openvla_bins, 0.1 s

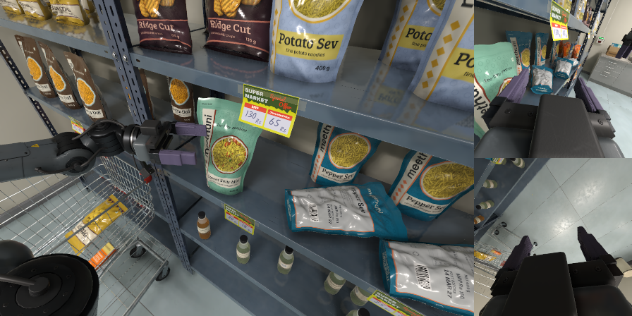R 237 260 139, 0 77 64, 45 57 -68, 94. L -91 -33 508, 99 7 -8, -11 64 -76, 94. Base. Head 63 40. Camera 577, 0 -77 -64

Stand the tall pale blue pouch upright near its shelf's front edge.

128 128 128 128 128 128 255 142 136 119 128 137 135 254 128 128 128 128 128
